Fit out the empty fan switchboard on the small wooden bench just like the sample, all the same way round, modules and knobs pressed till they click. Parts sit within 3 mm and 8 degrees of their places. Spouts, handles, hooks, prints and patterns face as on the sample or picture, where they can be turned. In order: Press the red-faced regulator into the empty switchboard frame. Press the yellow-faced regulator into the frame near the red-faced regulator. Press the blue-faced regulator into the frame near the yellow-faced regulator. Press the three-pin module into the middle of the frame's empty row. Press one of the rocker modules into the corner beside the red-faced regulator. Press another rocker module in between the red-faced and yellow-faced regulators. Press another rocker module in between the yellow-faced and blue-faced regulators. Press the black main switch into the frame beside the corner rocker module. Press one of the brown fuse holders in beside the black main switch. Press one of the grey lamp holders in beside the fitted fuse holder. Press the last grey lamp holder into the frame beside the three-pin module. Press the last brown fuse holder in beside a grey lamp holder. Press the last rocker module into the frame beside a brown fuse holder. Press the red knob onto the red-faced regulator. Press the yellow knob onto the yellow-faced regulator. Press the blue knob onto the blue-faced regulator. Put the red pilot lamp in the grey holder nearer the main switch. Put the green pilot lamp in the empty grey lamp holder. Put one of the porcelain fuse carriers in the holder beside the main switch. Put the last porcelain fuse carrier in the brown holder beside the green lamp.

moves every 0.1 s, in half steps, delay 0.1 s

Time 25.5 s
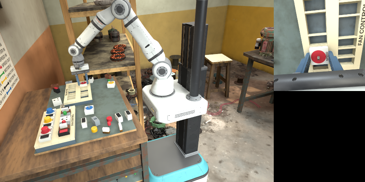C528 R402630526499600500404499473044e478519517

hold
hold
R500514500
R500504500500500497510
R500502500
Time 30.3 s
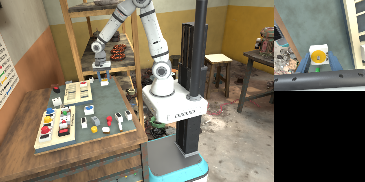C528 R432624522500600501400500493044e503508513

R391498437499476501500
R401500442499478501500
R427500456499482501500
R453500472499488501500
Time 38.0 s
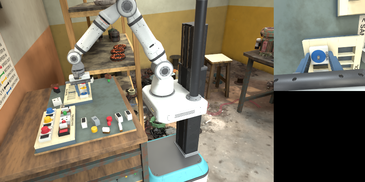C528 R412629487500600500404500473045e486516502

R499524499
hold
hold
R499512499
R500504500500500500510
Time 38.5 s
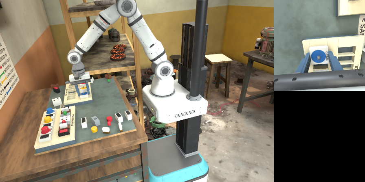C528 R412629487500600500404500473045e486516502

R500502500
hold
hold
hold
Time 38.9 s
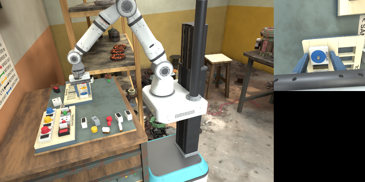C528 R412630487500600500404500473055e486516502

R500498500
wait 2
R500482500500500500505
R499464499
R490456498500498500500
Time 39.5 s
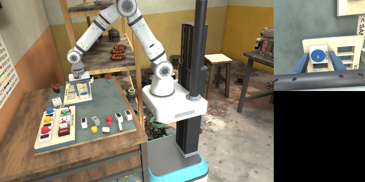C528 R412626487500600500404500473057e488515502

R473462497500496500500
R436476496500490500500
R403492491499484499500
R374502490499480499500
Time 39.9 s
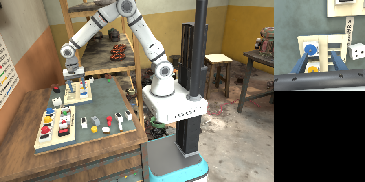C528 R400620486500600500406500467060e481518501

R363504489500478500500
R374510490501480501500
R397520491499484501500
R435524494499488501500
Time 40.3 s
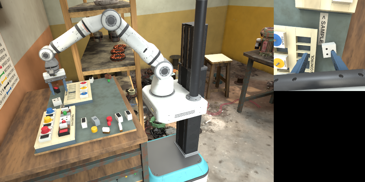C528 R375623484501600500411501454060e462533499

R468518497
R490508498
hold
hold
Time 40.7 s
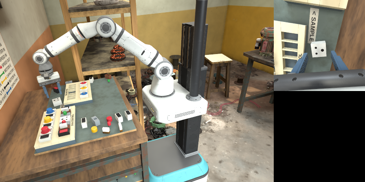C528 R371625483500600500412500452060e458537498

hold
R503510500
R503524500
R503534500
R503536500
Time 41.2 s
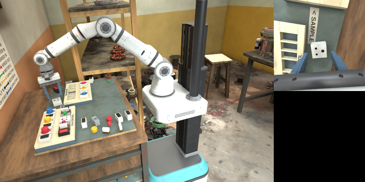C528 R371628483500600500412500452060e457538498

R501532499
R500524500500500500476
R500514500
hold
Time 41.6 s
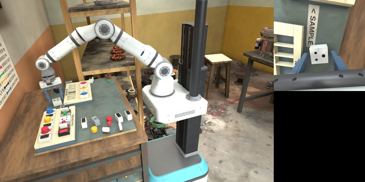C528 R371634483500600500412500452057e456540498

hold
R500500500
hold
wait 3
R503482503500508500500
